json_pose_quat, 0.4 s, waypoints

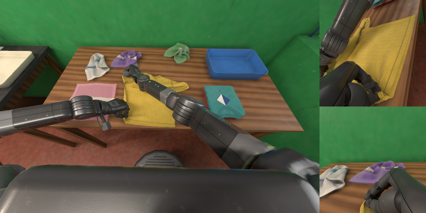R 635 245 29, 26 74 -62, 94 -5 32, 0, tips 15 39 125, 24 47 125, 6 49 126, -10 43 56, -22 42 51. L 334 195 23, 0 0 -100, -72 70 0, 0, tips 14 -38 125, 24 -49 125, 7 -50 126, -10 -43 56, -22 -42 51. Base. Camera 81 5 565, 50 1 -87, 2 -100 0
{"right": {"position": [0.635, 0.245, 0.029], "rotation": [0.172, -0.606, -0.666, -0.400], "gripper": 0.000, "thumb": [0.015, 0.039, 0.125], "index": [0.024, 0.047, 0.125], "middle": [0.006, 0.049, 0.126], "ring": [-0.010, 0.043, 0.056], "little": [-0.022, 0.042, 0.051]}, "left": {"position": [0.334, 0.195, 0.023], "rotation": [0.001, -0.388, 0.922, 0.001], "gripper": 0.000, "thumb": [0.014, -0.038, 0.125], "index": [0.024, -0.049, 0.125], "middle": [0.007, -0.050, 0.126], "ring": [-0.010, -0.043, 0.056], "little": [-0.022, -0.042, 0.051]}, "base": [0.000, 0.000, 0.000]}

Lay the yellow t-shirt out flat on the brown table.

{"right": {"rotation": [0.172, -0.605, -0.666, -0.401], "gripper": 0.044, "thumb": [0.015, 0.016, 0.124], "index": [0.024, 0.076, 0.125], "middle": [0.006, 0.075, 0.126], "ring": [-0.010, 0.040, 0.066], "little": [-0.021, 0.040, 0.057]}, "left": {"gripper": 0.045, "thumb": [0.015, -0.015, 0.125], "index": [0.024, -0.076, 0.125], "middle": [0.007, -0.076, 0.126], "ring": [-0.010, -0.040, 0.065], "little": [-0.021, -0.040, 0.056]}}
